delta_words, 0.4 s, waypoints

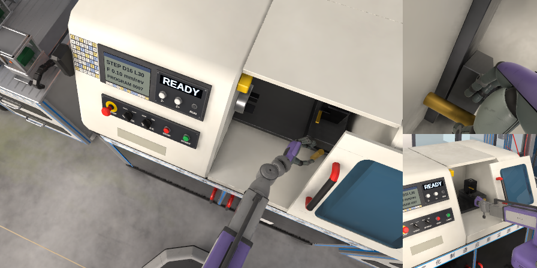R 419 1100 318, 96 29 -4, 4 3 100, 44, tips 15 18 122, 21 77 123, 4 77 123, -12 77 120, -28 79 107. Camera 1169, 0 94 34, 100 0 0

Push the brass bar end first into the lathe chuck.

R right 28 down 13 tipaway 1 ccw 3 tipleft 2 close 11t500505500i500494500m500495500r500494500l500487501
